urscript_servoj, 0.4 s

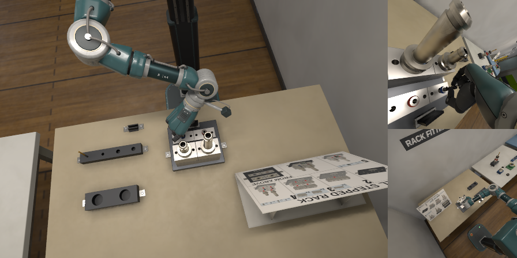R joints 69 18 -107 88 39 -99 122, 520 -75 104, -8 -20 -98, 72 -69 9, 4, tips 18 32 107, 19 57 108, 6 45 63, -10 43 55, -22 42 51. Torso joints 897. Base. Camera 824 -29 869, -38 0 -93, 14 99 -5
servoj([1.2020, 0.3163, -1.8712, 1.5372, 0.6844, -1.7274, 2.1224])
rq_move(244)
set_thumb([0.018, 0.032, 0.107])
set_index([0.019, 0.057, 0.108])
set_middle([0.006, 0.045, 0.063])
set_ring([-0.010, 0.043, 0.055])
set_little([-0.022, 0.042, 0.051])
set_torso([0.897])
set_base([0.000, 0.000, 0.0000])

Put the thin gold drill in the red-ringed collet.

servoj([1.2197, 0.3275, -1.8575, 1.5672, 0.6959, -1.7509, 2.1165])
rq_move(220)
set_thumb([0.018, 0.027, 0.107])
set_index([0.017, 0.066, 0.108])
set_middle([0.006, 0.043, 0.071])
set_ring([-0.010, 0.040, 0.062])
set_little([-0.022, 0.041, 0.055])
set_base([0.000, 0.000, 0.0004])
